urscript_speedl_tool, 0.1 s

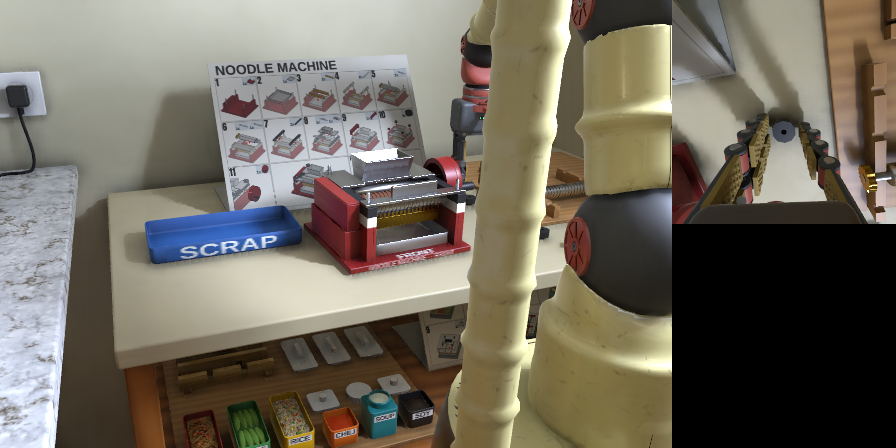R 267 403 1147, -1 100 -1, 98 1 22, 35. Camera 432, 0 38 92, 100 0 0

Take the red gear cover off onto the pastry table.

speedl(in_tool([0.000, 0.000, 0.000, 0.00, 0.00, 0.00]), a=5)
rq_move(193)
